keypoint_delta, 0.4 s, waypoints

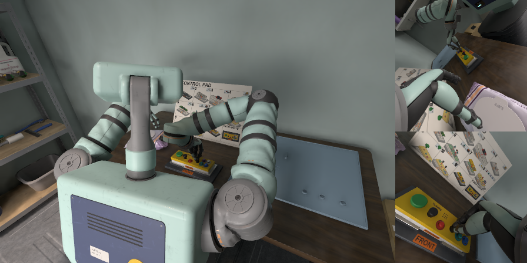R -54 515 648, 0 100 1, 65 -1 76, 0, tips 12 35 105, 18 41 105, 3 40 104. L -286 463 862, 0 100 0, -88 0 47, 81, tips 13 10 103, 18 -89 104, 3 -90 105. Base. Camera 1342, -5 52 85, 100 9 0

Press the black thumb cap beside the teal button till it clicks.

R500483502501499497501499497t501505499i500498500m500501501 L501502503500500499500500499 B500500500
